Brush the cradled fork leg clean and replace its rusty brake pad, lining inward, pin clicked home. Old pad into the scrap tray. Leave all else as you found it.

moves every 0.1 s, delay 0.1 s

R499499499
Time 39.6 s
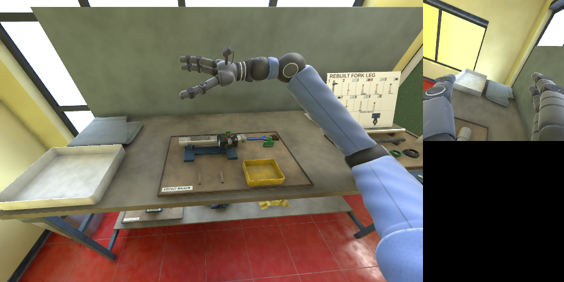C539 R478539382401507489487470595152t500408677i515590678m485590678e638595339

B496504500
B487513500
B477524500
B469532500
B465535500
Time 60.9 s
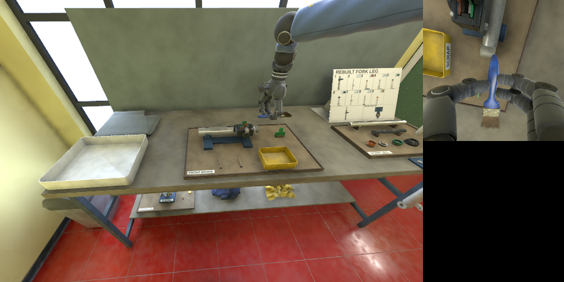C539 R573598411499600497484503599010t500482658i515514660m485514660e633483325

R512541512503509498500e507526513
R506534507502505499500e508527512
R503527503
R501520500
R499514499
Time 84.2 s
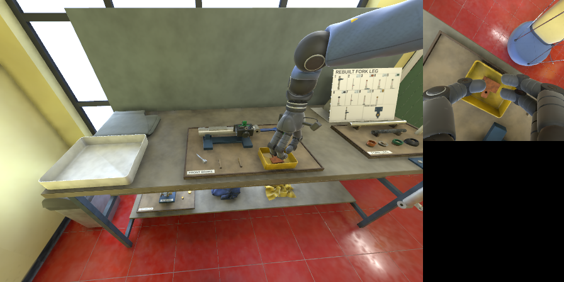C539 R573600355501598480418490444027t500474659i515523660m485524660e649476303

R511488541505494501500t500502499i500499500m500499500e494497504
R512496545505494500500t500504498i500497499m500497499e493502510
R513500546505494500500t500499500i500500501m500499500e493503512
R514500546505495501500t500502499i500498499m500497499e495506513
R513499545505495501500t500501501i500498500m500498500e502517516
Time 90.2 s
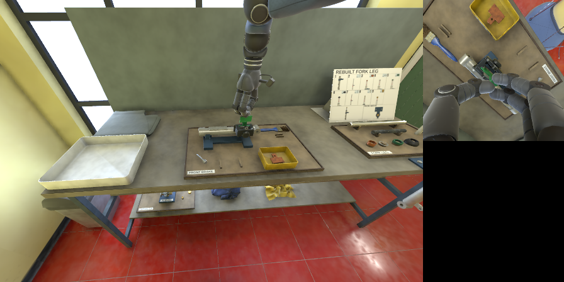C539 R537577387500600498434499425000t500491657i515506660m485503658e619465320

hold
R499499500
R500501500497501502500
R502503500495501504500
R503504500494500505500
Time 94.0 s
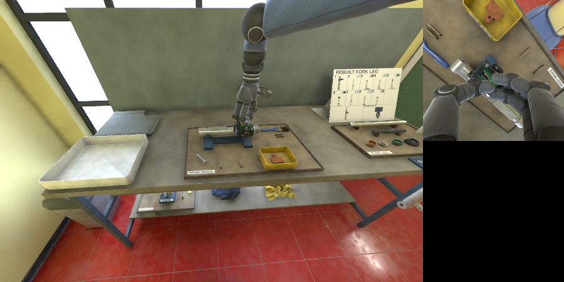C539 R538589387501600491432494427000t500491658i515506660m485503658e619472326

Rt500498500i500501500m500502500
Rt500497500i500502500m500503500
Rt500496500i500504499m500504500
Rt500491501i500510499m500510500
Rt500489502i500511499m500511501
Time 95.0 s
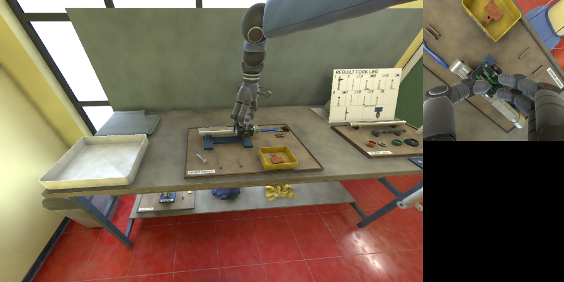C539 R538589387501600491432494427014t500481656i515518660m485516660e619472327

R494486497501496501500t500483504i500506500m500507500
R484482489502490501500t500490502
R472490478503487501500t500502500
R462503472502489500500t500508499e488496504
R459514469501491500500e484501511
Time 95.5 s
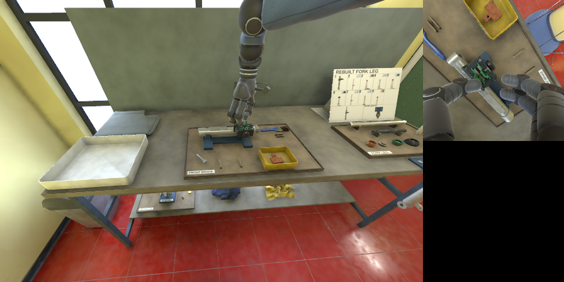C539 R530584381500600495443496418033t500469659i515524660m485524660e615468325

R457519469501492501500e483505514
R459522469502492501500e482507516
R460525469502492501500e480509518
R460526469501492501500e477510520
R461528470501492501500e474512521
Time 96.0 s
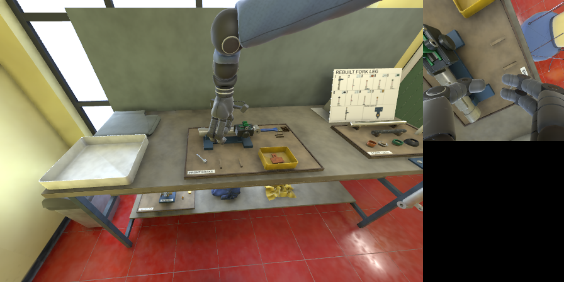C539 R508596365501600498456498410028t500474659i515524660m485524660e602470334

R468526476501492501500e478512518
R482523486501493501500e487513514
R492517493501496501500e496511510
Re502506505
R499501499500499501500
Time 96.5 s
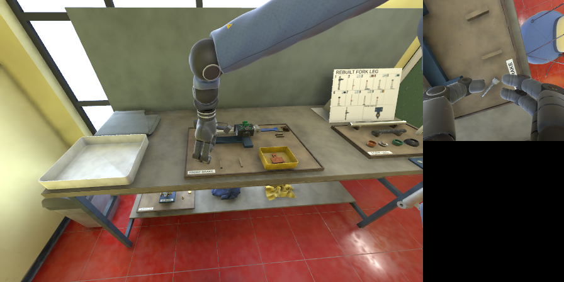C539 R498608356500600500467500406028t500474659i515524660m485525660e594474340

hold
R499499499500500500500
R498503499i500499500m500499500
R496512498500499500500t500503498i500497499m500497499
R496519497t500501499i500499499m500499499
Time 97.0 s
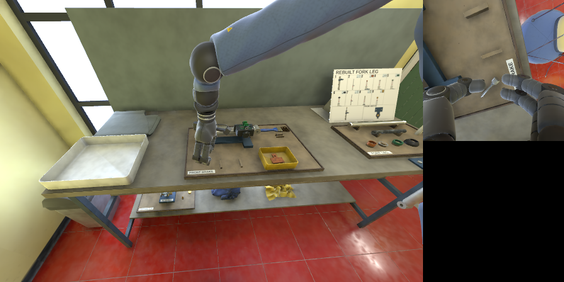C539 R497609356500600500467500406028t500474659i515524660m485524660e594476342

R497521498500499500500t500501500i500500501m500500501
R498515498i500501501m500501501e496509507
R498506499
hold
R500499499
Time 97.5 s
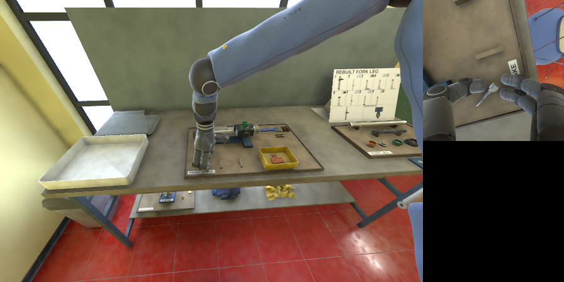C539 R496617356500600499469499405026t500475658i515523660m485524660e592479344

hold
hold
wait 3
R499500499
R499502499
R499503499
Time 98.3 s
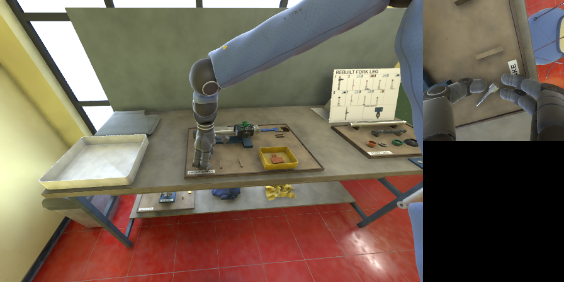C539 R496618356500600500468499405026t500475658i515523660m485524660e592480345

R500502500
R499499499
R499499499
hold
hold
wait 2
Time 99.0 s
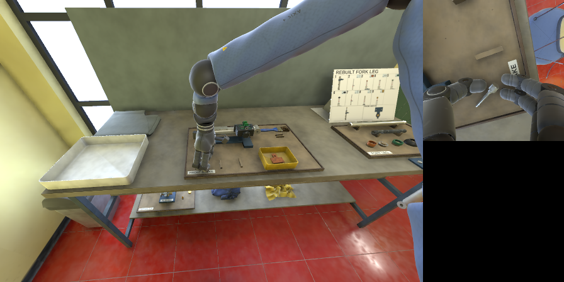C539 R496618356500600499468499405026t500475658i515524660m485524660e592480345

R500499500t500505500i500495500m500495500
hold
Ri500495500m500495500
Rt500503500i500495500m500495500
Ri500495500m500495500
Rt500503500i500495500m500495500
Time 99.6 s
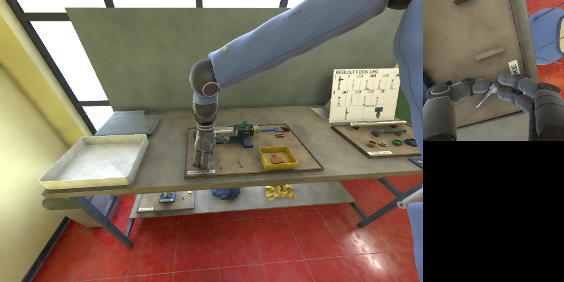C539 R497618356500600499468499405013t500481659i515516660m485517660e592480345

Rt500503500i500495500m500495500
Rt500504500i500495500m500498500
Rt500499500i500495500m500500499
Ri500495500m500500499
Rt500505497i500497498m500495498
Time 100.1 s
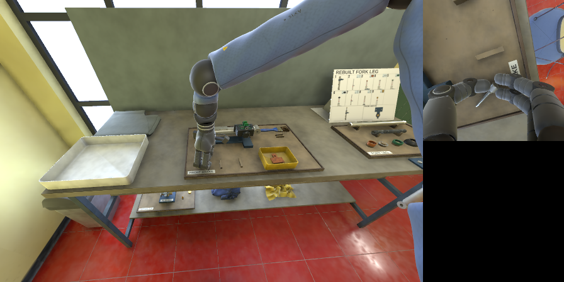C539 R497618356500600500468499405008t500482659i515509660m485515660e592480345

Rt500514492i500492494m500488494
Rt500521487i500487491m500483491
Rt500520486i500487491m500481489
Rt500519488i500491495m500479489
Ri500492496m500478488
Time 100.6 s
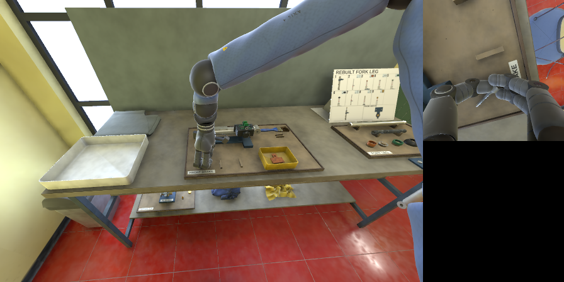C539 R497618356500600500468499405000t500488657i515500654m485515660e592480345

Rt500519488m500477488
Ri500492495
hold
R499498499i500492495m500475487
R499494499
R499488499
R500479499501504499500
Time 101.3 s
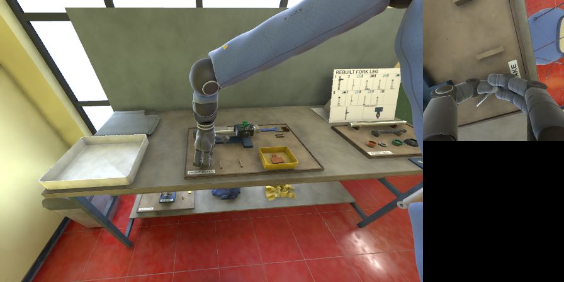C539 R497616356500600500468499405000t500488658i515499655m485515661e593479344

R505472499502508498500t500520487i500491494m500475486
R519468499503512497500e514479480
R534469500503514496500e525479475
R545475501503514497500e535486475
R551483502503513497500e540493476
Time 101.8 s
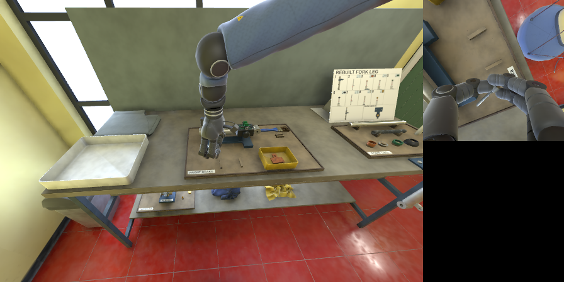C539 R510601356504600504449506414000t500488658i515499656m485515661e603469333

R553486502503512497500e541495476
R553486502503512497500m500474485e539496474
R550486502503512497500e537497475
R545488502503511497500e532500478
R534492507503510497500e520501486
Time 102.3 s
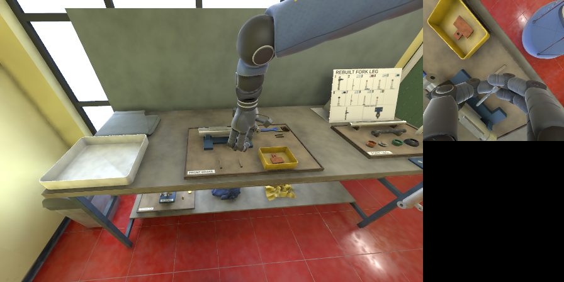C539 R537595358509599508432512428000t500488658i515499656m485515661e624468319

R522495512503509497500e509501494
R509498513502506497500e500501501
R501500509501503498500e497502504
Re498502503
hold
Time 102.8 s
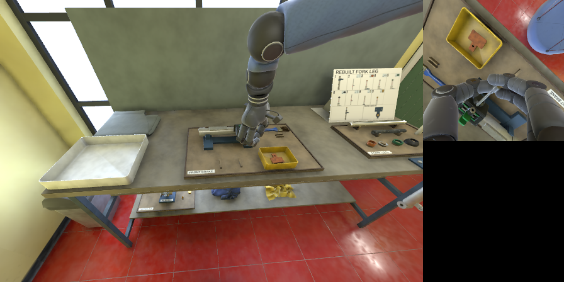C539 R543594363513599510426516435000t500488658i515499656m485515661e625467318

R499498499501500500500
hold
hold
R498499501
R498499503501500500500
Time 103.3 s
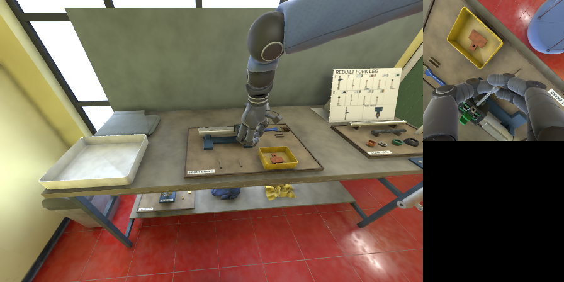C539 R543594363513599511426517435000t500488658i515499656m485515661e625467318

R499499504
R499499504
R499499505m500473484
R499499505
R499498504
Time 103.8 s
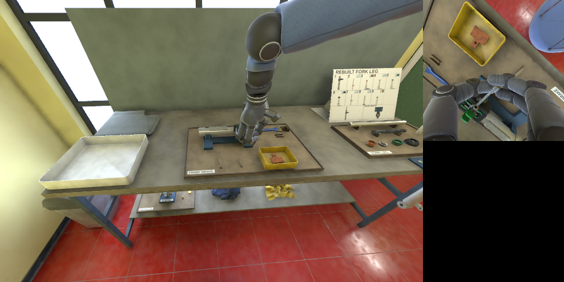C539 R543594366513599511426517435000t500488658i515499656m485515661e625468319

R498498504
R498498504
R499499505
R499499505
R499499505
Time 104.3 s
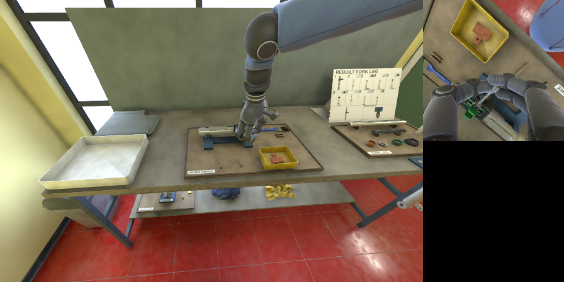C539 R543594369513599511426517435000t500488658i515499656m485515661e624469320

R499499504
R499499504
R499499505t500520488m500473483
R499499505e498500501
R499498503
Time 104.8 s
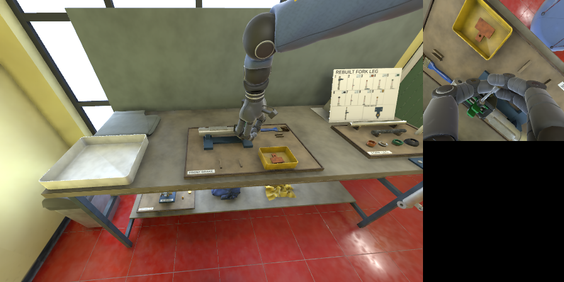C539 R543594372513599511426517435000t500489658i515499656m485515661e623469321

R499499499
R499499498
R499499498
hold
hold
hold
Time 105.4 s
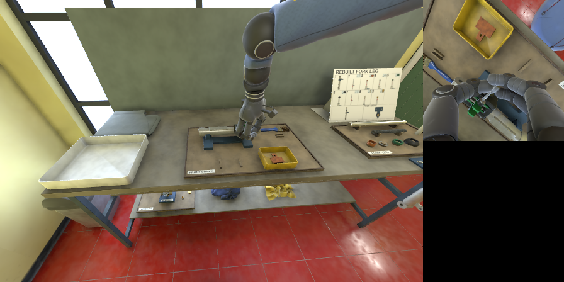C539 R543594372513599511426517435000t500488659i515499656m485515661e623468320

hold
R499498500
R499498503501499500500
R499499505
R499499506500500500500
R499499506
R499499507
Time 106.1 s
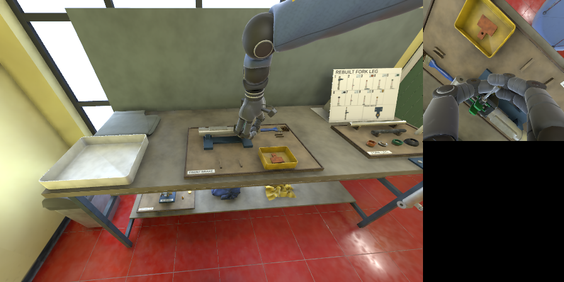C539 R543594374513599512426517435000t500489658i515499656m485515661e623469321

R498499508
R498499509
R499499508
R499499507
R499499507
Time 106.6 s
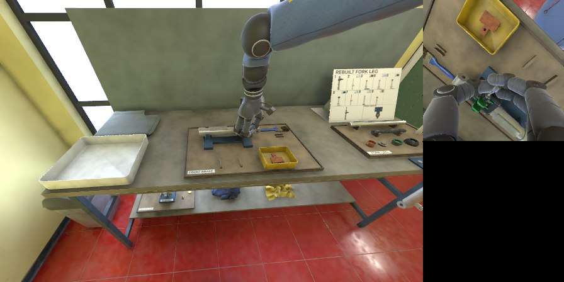C539 R542594377513599512426517434000t500489658i515499656m485516661e622469323

R499499508t500518489m500472482
R499499508
R499499507
R499499506
R499499505
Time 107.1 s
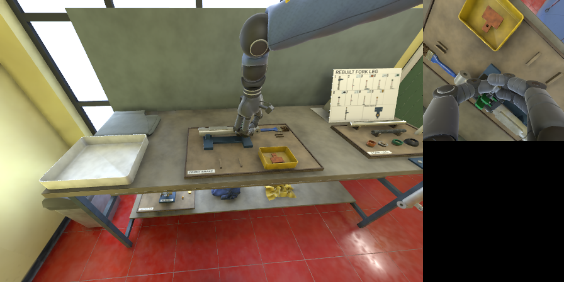C539 R542594380513599512426517434000t500489658i515499656m485516661e621470324

R499499505
hold
Rt500520485m500474487
hold
hold
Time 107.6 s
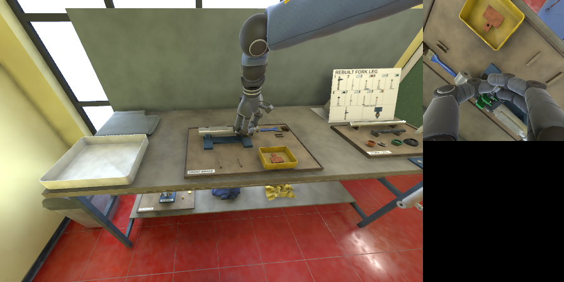C539 R542594381512598512427517434000t500490658i515499656m485517662e621470324

R499499499
R499499496
R500499496
R500499496
hold
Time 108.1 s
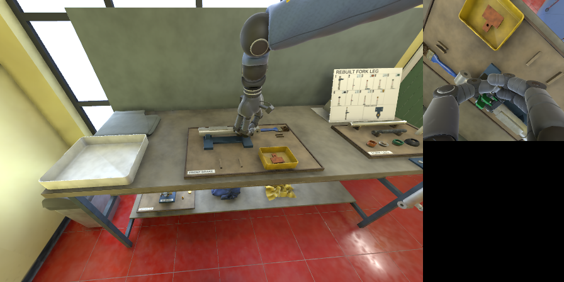C539 R542594379512599512426517435000t500490658i515499656m485516662e622470323

hold
Rt500519486m500476487
R499499497t500510494i500496497m500487495
Rt500499500i500501500m500499500
R500497496t500498500i500502500m500501500
R500493493t500500499i500500499m500500499
R500486489t500500499i500501499m500501499
R500478486t500498499i500503500m500502499
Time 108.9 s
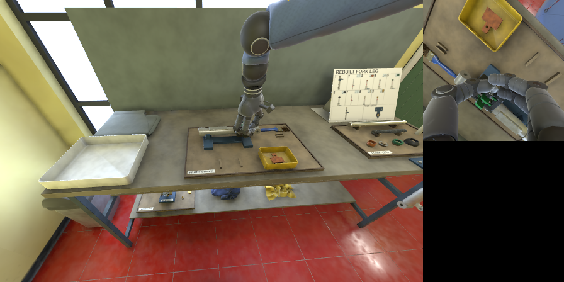C539 R542592378513599512426517435000t500487659i515500657m485518663e622468321

R500472483502502501500t500489500i500519502m500510498e512489481
R500467481504505504500t500481500i500526503m500517498e519489474
R501464479506508506500i500523503m500512499e528492468
R502462479508510508500i500516502m500505500e533496465
R501461479509511509500m500499500e534498463
